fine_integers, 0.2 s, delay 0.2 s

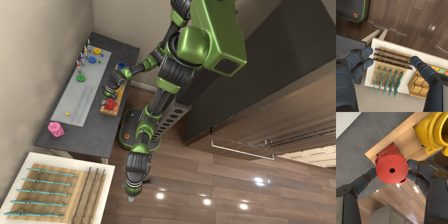R 350 127 957, -3 -4 -100, -49 -87 5, 51, tips 0 -35 145, 12 34 146, -12 33 146. L 117 632 1191, 0 0 -100, -22 97 0, 70, tips 0 44 146, 12 -43 147, -12 -43 147. Base. Camera 213 655 2012, -24 -46 -85, -94 -13 33
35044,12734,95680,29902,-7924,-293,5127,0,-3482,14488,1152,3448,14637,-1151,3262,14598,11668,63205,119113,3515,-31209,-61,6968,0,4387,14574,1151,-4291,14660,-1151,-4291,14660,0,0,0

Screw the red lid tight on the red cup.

35088,12513,95928,29817,-8012,-252,5660,0,-3815,14514,1152,3748,14659,-1151,3599,14610,11686,63187,119110,3515,-31209,-63,7006,0,4413,14591,1151,-4326,14661,-1152,-4326,14661,-5,6,-1
